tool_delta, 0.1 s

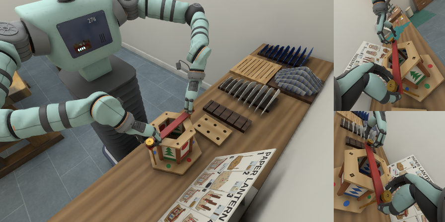R -96 488 307, 0 100 1, 99 0 -15, 35, tips 13 16 104, 20 63 105, 5 63 105. L 60 489 464, 1 100 2, 24 -2 97, 35, tips 13 -15 105, 20 -63 105, 5 -62 105. Base. Camera 689, -5 74 67, 100 7 0

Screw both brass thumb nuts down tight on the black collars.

R498502500499500449501t500500500i500500500m500499500 L500499500501502448499t500501500i500501500m500499501 B500500500
